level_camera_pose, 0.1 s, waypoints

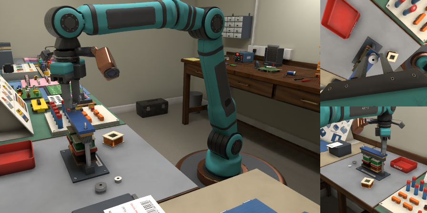R -258 228 741, 0 100 0, 22 0 97, 35. Base. Camera 390, 0 31 95, 100 -1 0
R436557435500600500522500597035 B500500500

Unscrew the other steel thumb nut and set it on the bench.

R436557435500600500595500532035
